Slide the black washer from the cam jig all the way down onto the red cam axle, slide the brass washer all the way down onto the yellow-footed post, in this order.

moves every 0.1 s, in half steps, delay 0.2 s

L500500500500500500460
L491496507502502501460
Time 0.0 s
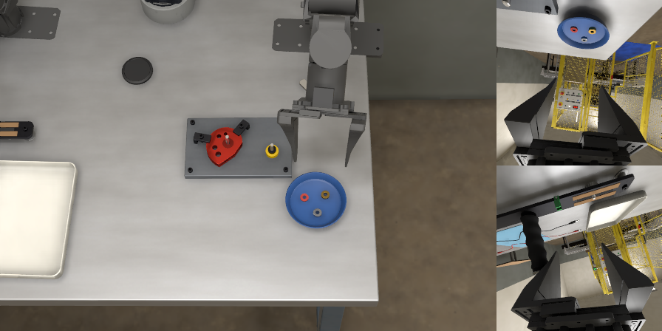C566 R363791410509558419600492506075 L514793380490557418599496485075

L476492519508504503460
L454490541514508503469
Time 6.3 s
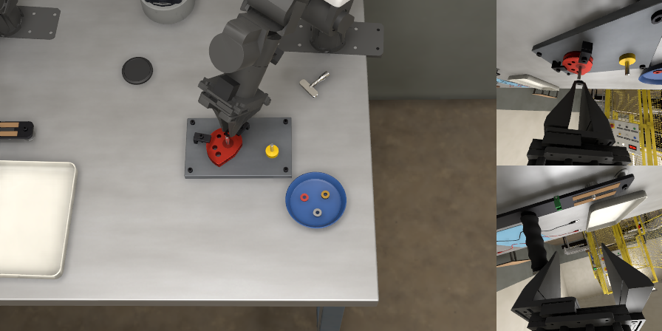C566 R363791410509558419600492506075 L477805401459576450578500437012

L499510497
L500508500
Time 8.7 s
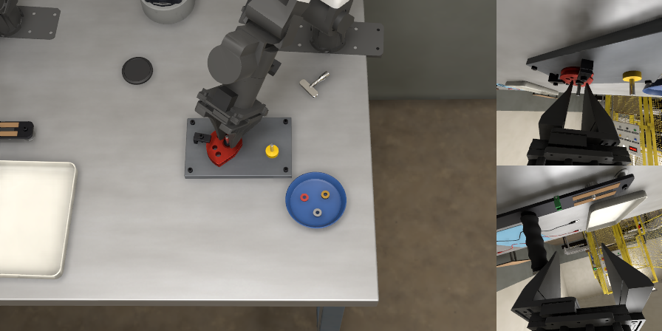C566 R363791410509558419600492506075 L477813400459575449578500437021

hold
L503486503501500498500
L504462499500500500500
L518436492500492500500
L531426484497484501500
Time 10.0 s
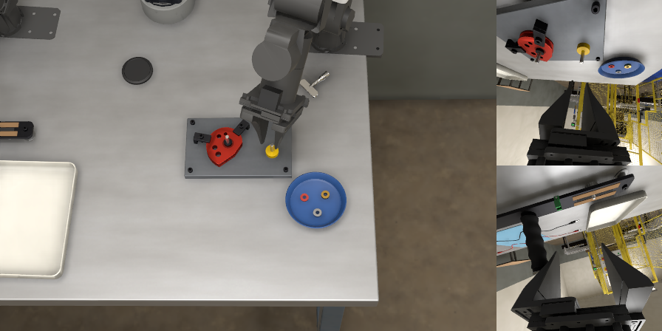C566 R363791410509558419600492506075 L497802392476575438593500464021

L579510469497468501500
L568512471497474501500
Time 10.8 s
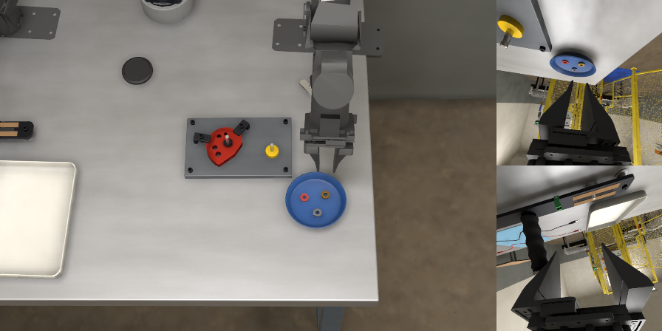C566 R363791410509558419600492506075 L518807383496575434600500494021

hold
hold
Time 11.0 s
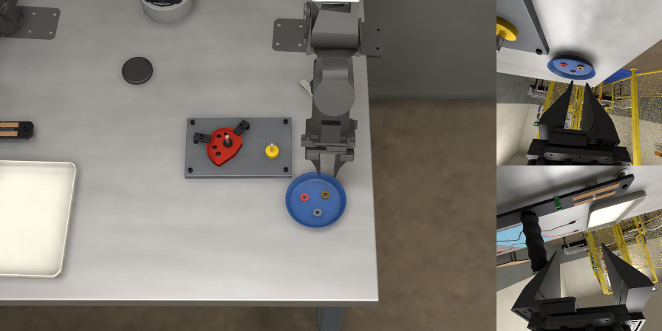C566 R363791410509558419600492506075 L518809382496575434600500494021

hold
hold
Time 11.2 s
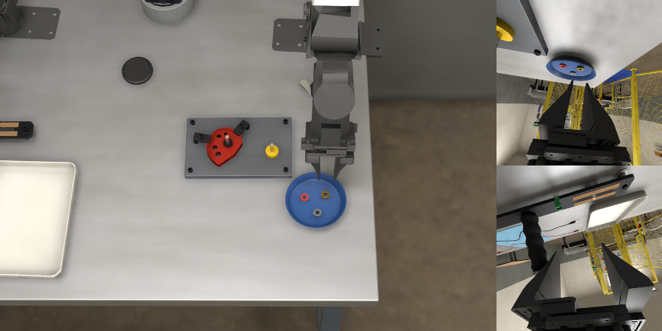C566 R363791410509558419600492506075 L518809381496575434600500494021

hold
L498518493
L495530483501498503500
L496540482
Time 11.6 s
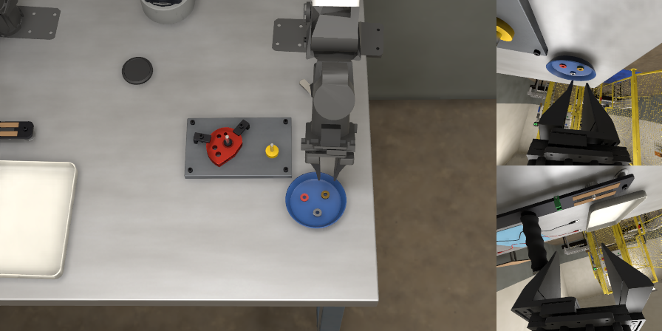C566 R363791410509558419600492506075 L518809381496575434600500494021

L497538484
L497532490
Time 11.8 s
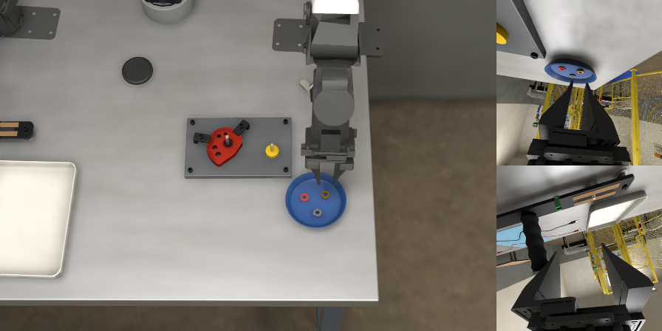C566 R363791410509558419600492506075 L517812379496575434600501495021

L499524496
L499516497
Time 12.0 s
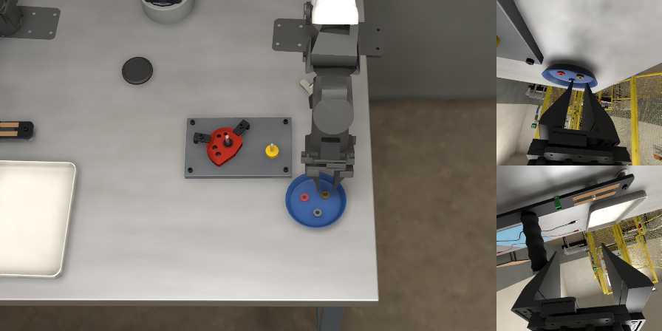C566 R363791410509558419600492506075 L517815378496575434600501495021

L499512497
hold
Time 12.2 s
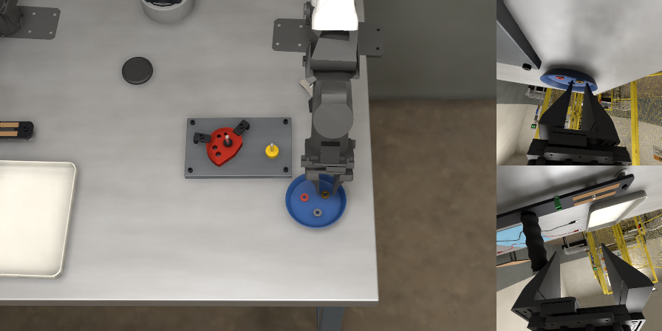C566 R363791410509558419600492506075 L517817378496575434600501495021

hold
hold
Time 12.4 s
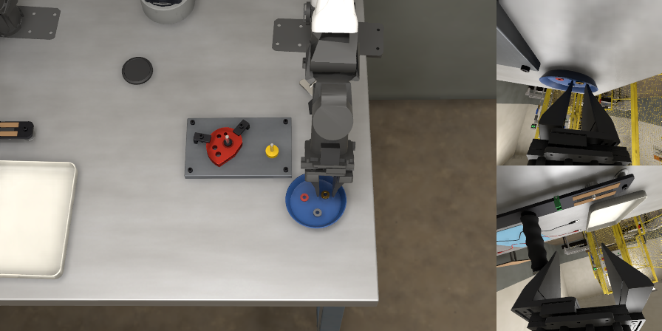C566 R363791410509558419600492506075 L517818377496575434600501495021

L499506504502500501478
hold
hold
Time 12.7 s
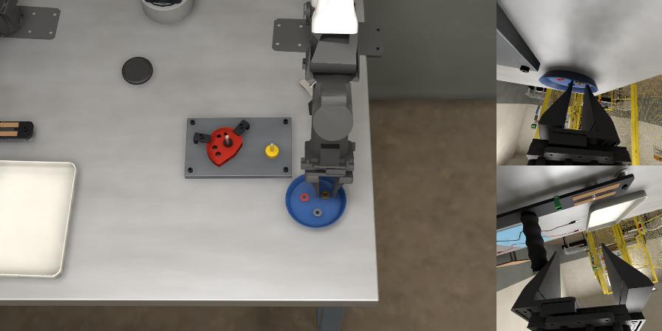C566 R363791410509558419600492506075 L517818377496575434600501495021

hold
hold
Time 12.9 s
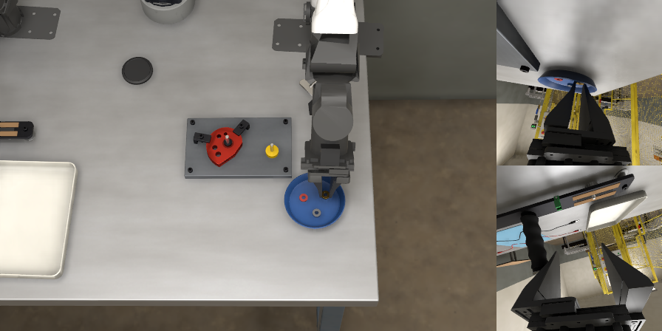C566 R363791410509558419600492506075 L517818377496575434600501495012

hold
L499484502500500500500
L498458499500502500500
L497424501498508499500
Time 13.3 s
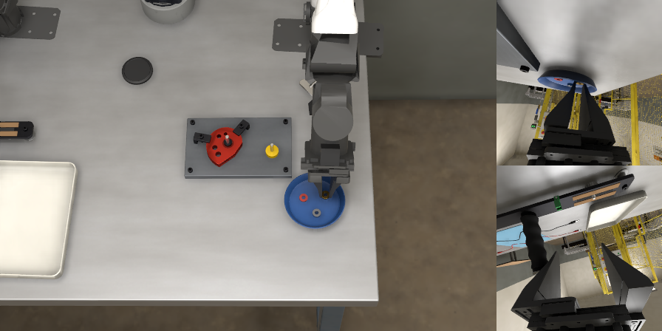C566 R363791410509558419600492506075 L517818377496575434600501495012

L489400507496518499500
L467416533498528499500
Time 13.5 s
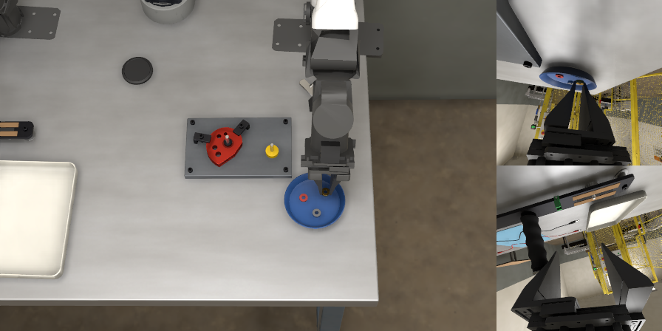C566 R363791410509558419600492506075 L517814378496576435600501495012

L445448563500536500500
L432482584503540499500
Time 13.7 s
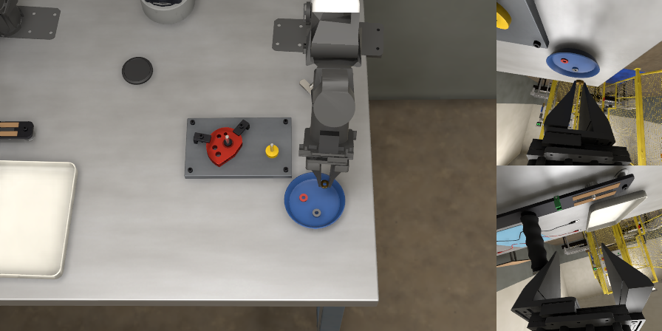C566 R363791410509558419600492506075 L516806378492575434599501489012

L427496584500540500500
L438508573500530500500
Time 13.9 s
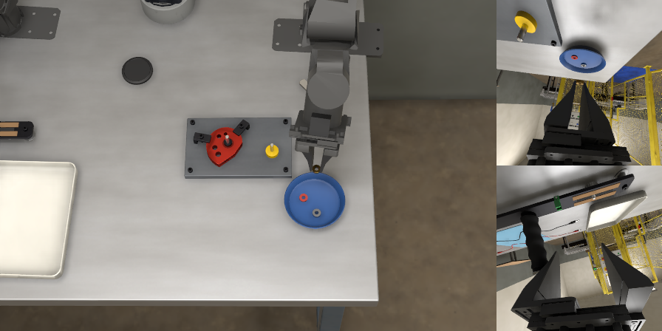C566 R363791410509558419600492506075 L511802384485575436598501479012

L449512560503520499500
L461514543501512498500
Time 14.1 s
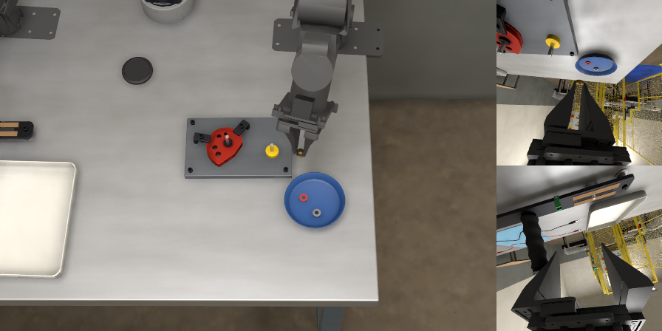C566 R363791410509558419600492506075 L505802391478575437595500468012

L468514529498506499500
L477520517500502500500
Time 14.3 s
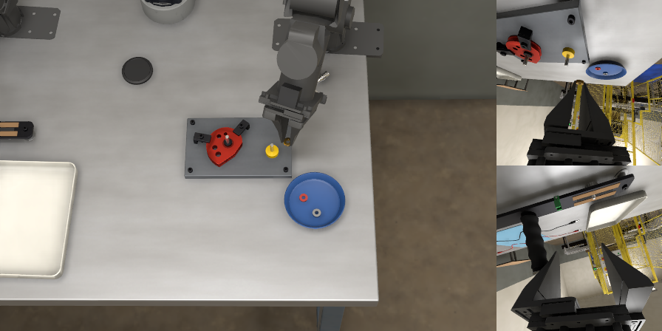C566 R363791410509558419600492506075 L501803395475575439593500462012

L484522509
L489518500
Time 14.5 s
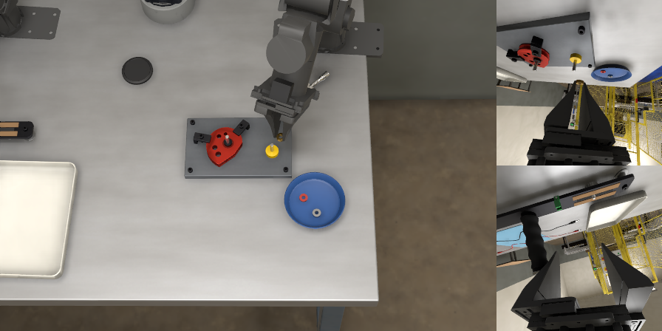C566 R363791410509558419600492506075 L498804397474575439592500461012

L492512497
hold
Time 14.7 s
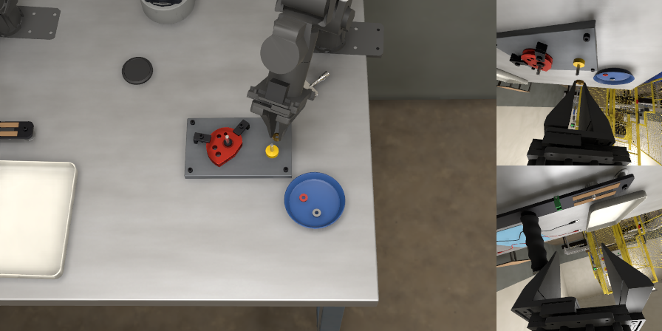C566 R363791410509558419600492506075 L497806398474575439592500461012

hold
hold
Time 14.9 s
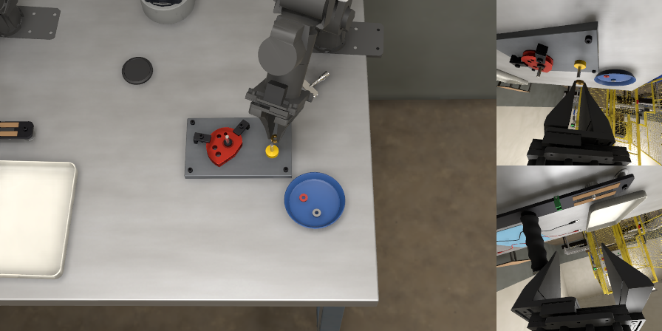C566 R363791410509558419600492506075 L496806398474575439592500461012

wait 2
L496508499503500499500
L493512495503502499500
L493514495
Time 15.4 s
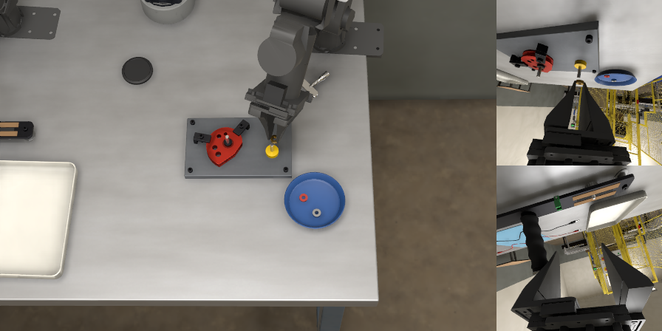C566 R363791410509558419600492506075 L496806398474575439592500461012

L496510494
L498510495
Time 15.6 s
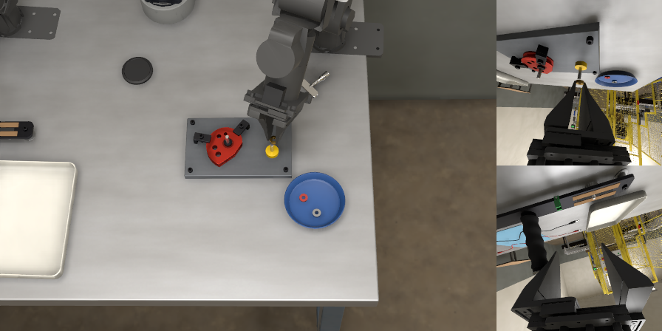C566 R363791410509558419600492506075 L496807398474576440592500460012

L499510497
L500510500500500500500
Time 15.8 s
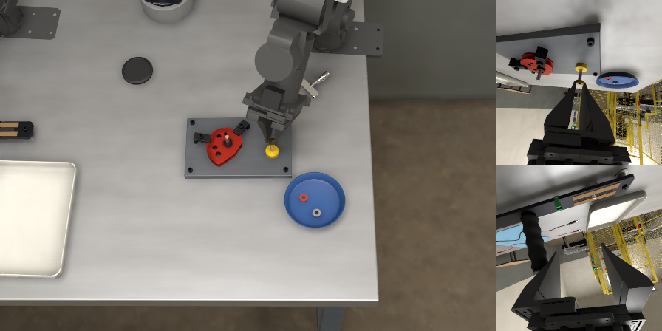C566 R363791410509558419600492506075 L495808397474576440592500460012

L503510503500500500500
L504512508
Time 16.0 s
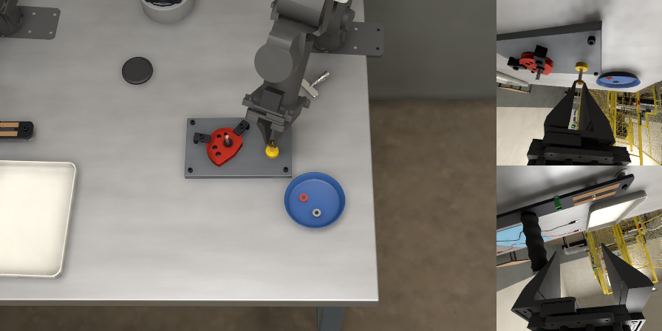C566 R363791410509558419600492506075 L495808396473575439592500460012

L506514513
L506516513
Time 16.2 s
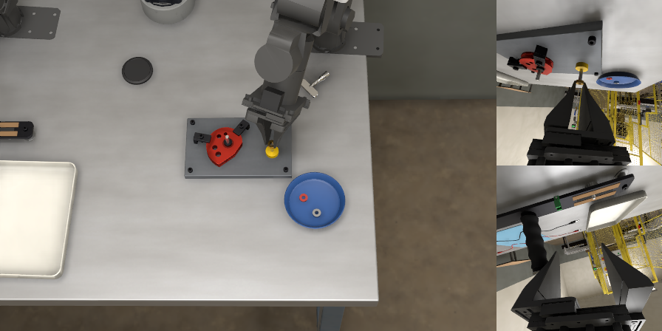C566 R363791410509558419600492506075 L495808396473575439592501460012

L506518513
hold
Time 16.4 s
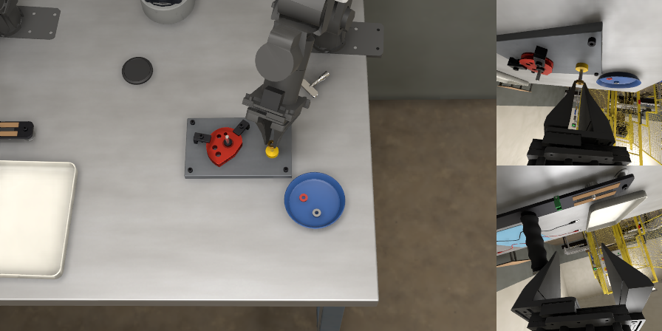C566 R363791410509558419600492506075 L495809396473574438592501460012

L506516513
hold
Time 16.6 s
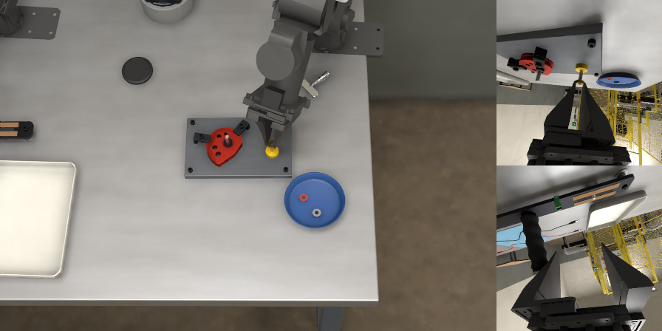C566 R363791410509558419600492506075 L495809396473573438592500460012

hold
hold
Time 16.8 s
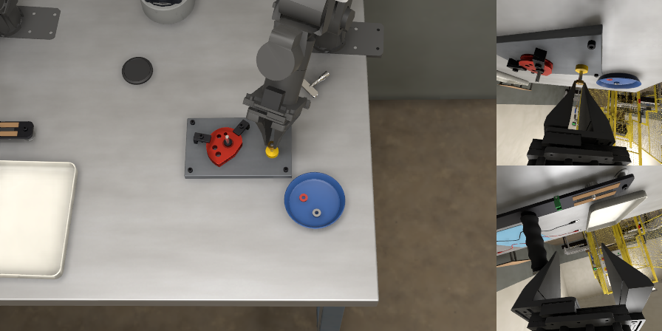C566 R363791410509558419600492506075 L495809396472573438592500460012

L505518510
L505522510
L506524508508500496500
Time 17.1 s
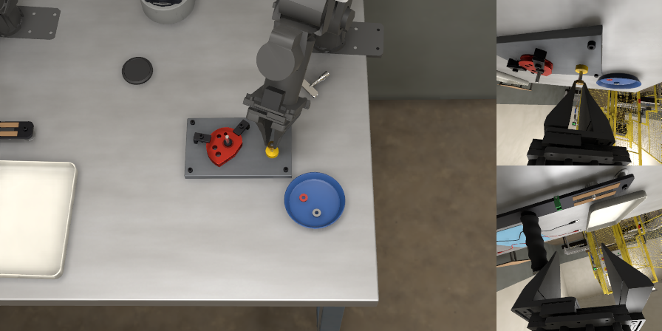C566 R363791410509558419600492506075 L495809396472573438592500460012

L502524505
L501524503
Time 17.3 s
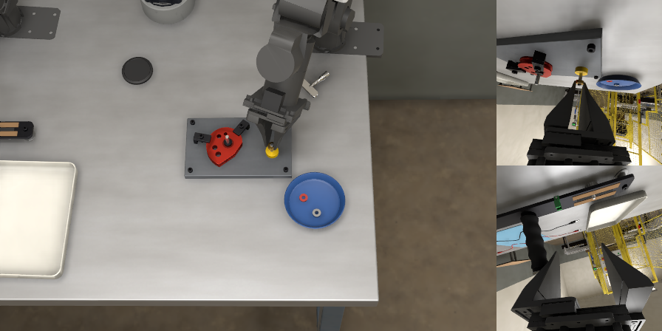C566 R363791410509558419600492506075 L495810396473573438592500460012

L504520501
L502514501
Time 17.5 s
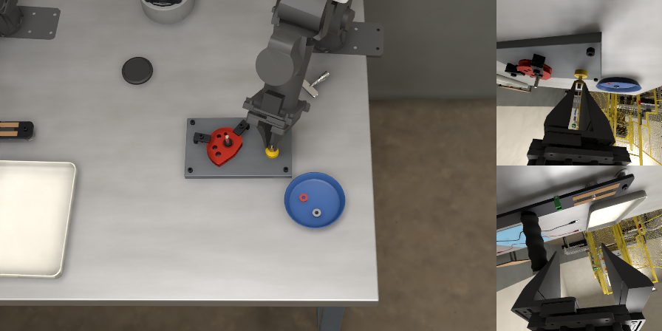C566 R363791410509558419600492506075 L495812396473574439592500460012

L500512500501500498512
hold
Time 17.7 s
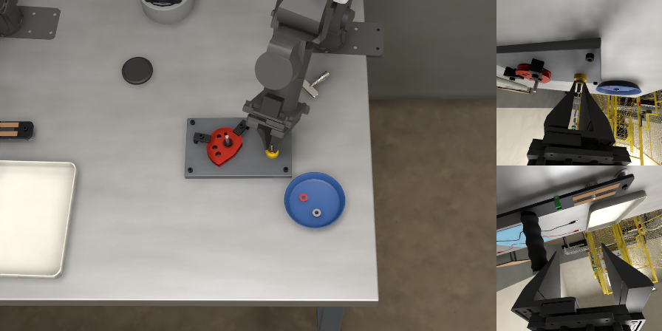C566 R363791410509558419600492506075 L495813396473575440592500460012

hold
L503508503502500501500
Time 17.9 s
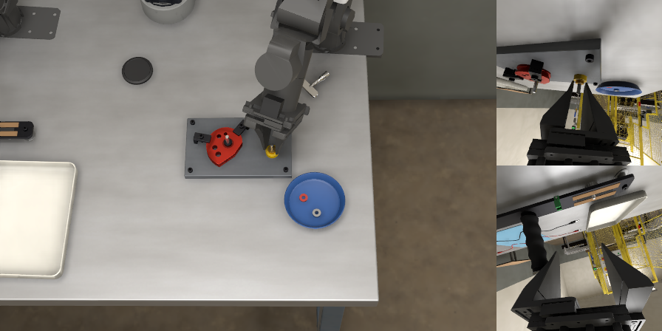C566 R363791410509558419600492506075 L495814396473575439592500460024

hold
hold
